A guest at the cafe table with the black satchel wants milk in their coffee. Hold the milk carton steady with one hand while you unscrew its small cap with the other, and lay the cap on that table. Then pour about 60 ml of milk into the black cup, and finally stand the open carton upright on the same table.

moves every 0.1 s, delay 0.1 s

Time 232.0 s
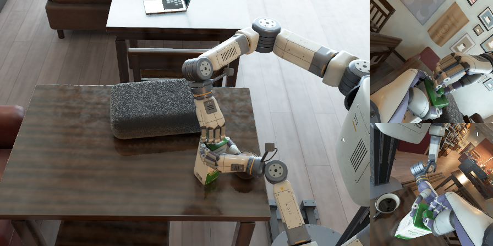C548 R522746456499600499543500410014t522535623i521569625m504559625r487559622l473561609e567703533 L523754455451509587587500550061t514492625i522416626m505417625r488416621l473417609e593779354

R504500501501498499500t492538479m501488495
hold
R503500500
R503500500500498499500
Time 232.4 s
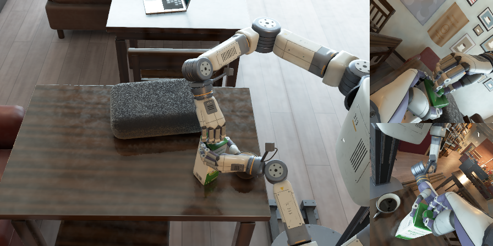C548 R523746456499600500543500410014t521535623i523569625m503559625r487559622l473561609e566703533 L523754455450509586587500550061t514492625i521416626m505417625r488416621l473417609e593779354

R504500500500495499500t491538478
R505500500500493499500 Lt501468495m499510498
hold
R504500500
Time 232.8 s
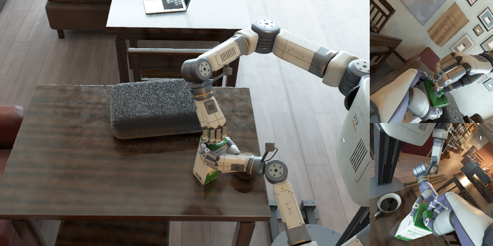C548 R523746456499600499547500412014t521535623i523569625m502559625r487559622l473561609e566703532 L523754455450509586587501550061t514492625i521417626m505417624r488416621l473417609e593779354

Rt491537479m503487494
hold
R504500501501497499500 Lt503468495m500510499
R504500501501495499500
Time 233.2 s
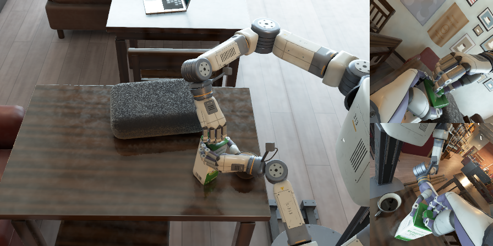C548 R523746456499600500547500412014t520535623i523569626m504560625r487559622l473561609e566703532 L523754455450508586587501550061t514493625i521417626m504417624r488416621l473417609e593779354

R505500500500493499500t495536480i497472489m501489495
Rt516524487i497478492m499490496r500497500l500497500 Li500506499m500509499l500501500
R501500503501498500500i498485494 Lt502466494
R499500503t516518490m500484493r500496500l500496500 Lt500469495i500509499m500512498l500502500
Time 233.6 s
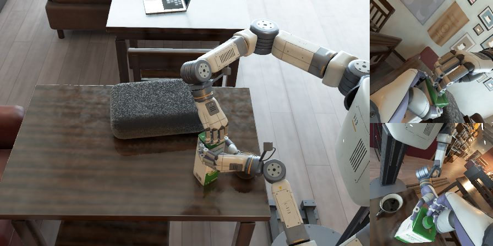C548 R524746455500600500553499415000t506558613i520552621m504560626r487558622l473560609e565704531 L522755456451509586587500550060t517490625i521415626m504415625r488415621l473416609e593779354

Ri500489495m502481491r500496500l500496500 Lt499471495i500512499
Rt509513492
Rm500480491
Rt508513492
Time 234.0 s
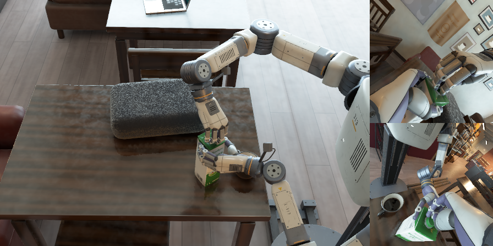C548 R524746456500600500554500416000t512562612i522550621m506561627r487553622l472555609e565704531 L522755455451509587587500549060t517490625i521415626m504415626r487415621l472416609e593778354

Lt497471495
R499499502500501500500m499481491r500499500
R497492502500503500500t506504498i499494498m499483492r500501500l500501500e502493502 Le500501499
R495485502500507500500t504484508i499504503m498493496r500507500l500507500
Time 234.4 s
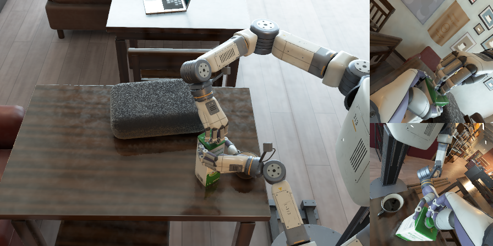C548 R524745456501600500553500415000t512563613i522550621m507561628r487553622l473555609e565704531 L522755455451509587587500549060t517490625i521415626m504415626r487415621l472416609e593778353

R493485501500513501500t500460512i501522505m499508497r500518500l500518500
R492490502500518501500t501460511i502523504r500515500l499515501
R495496501500526500500t502466507i502521502m499509498l500511500
R498499500500533500500t502486501i499508500m499508500r500507500l500507500e519493519 Lt496471495i500511500m501513497l502502500
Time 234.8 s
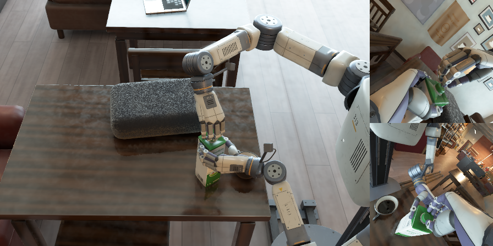C548 R521740456500600500534500406026t513528624i523569625m505567625r487568622l472571610e567701533 L522755455451509587587500549060t516490625i521415626m503415626r487415621l472416609e593779353

R500500500500535500500
R501499500500534500500t502499500i498500500
R500499500499521500500t501500500
hold
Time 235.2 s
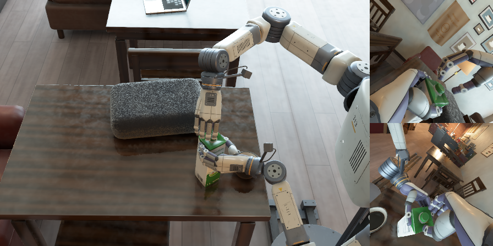C548 R521740456500600500490500401039t514519624i521574625m504573625r487573622l472576610e575698541 L522754455451509587587499549060t516490625i521415626m504415625r487415621l474416609e592780353

R500501500500501500500
hold
hold
R502502499t500501500r500499499l500499500
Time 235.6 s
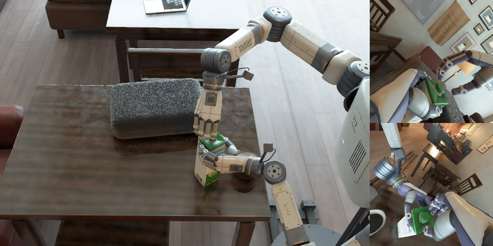C548 R521740456500600500483500401039t515520624i521574625m504573625r487574622l472576610e576698542 L522754455451509587587500549060t515490625i521415626m504415625r487415621l474416609e592780353

R503505498t500506499i500498500m500498500 Ll499502501
R503509497t500501500i500501500m499500500
R503511498t501507499i500497500m500498500
R502510499t500498500i500500501m499500500
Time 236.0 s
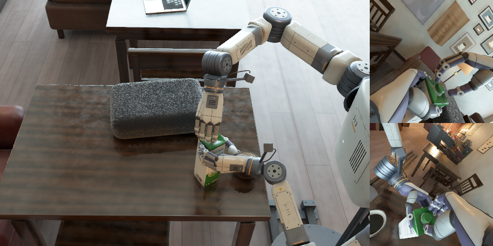C548 R522743456500600500483500401035t515523624i521573625m504573625r487573621l472575610e576699542 L522754455451509587587500549060t515490625i521415626m504415625r487415621l473416609e592780353

R501507500i500499500m501500500
Rm500501500
hold
Rt500504501i500495500m500495500r500496500l500496500
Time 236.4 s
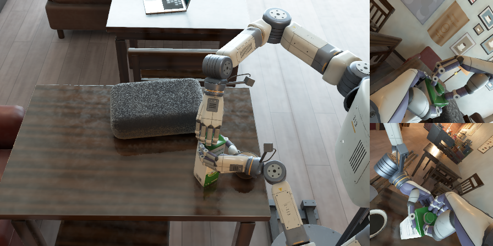C548 R523746456500600500483500401036t515522624i521572625m504573625r487573621l472575610e576700542 L522754455451509587587500549060t515490625i521415626m504415625r488415621l473416609e592780353

Ri500496500
Rt500504500i500496500m500495500r500496500l500496500
Rt500505500i500495500m500495500r500496500l500495500
Rt500505500m500495500r500496500l500495500
